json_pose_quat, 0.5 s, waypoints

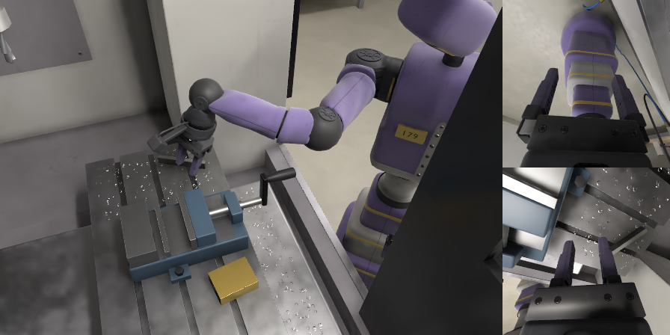R 385 -434 566, 22 -22 -95, -23 -96 17, 30. L 273 50 363, 0 0 -100, 0 -100 0, 68. Camera 861 -51 1210, -61 -29 -74, -44 90 0
{"right": {"position": [0.385, -0.434, 0.566], "rotation": [0.102, 0.982, -0.102, 0.120], "gripper": 0.030}, "left": {"position": [0.273, 0.050, 0.363], "rotation": [0.001, -1.000, 0.000, 0.001], "gripper": 0.068}}

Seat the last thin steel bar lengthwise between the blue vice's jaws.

{"right": {"position": [0.334, -0.447, 0.536], "rotation": [0.078, 0.914, -0.387, 0.093], "gripper": 0.033}, "left": {"position": [0.273, 0.050, 0.362]}}
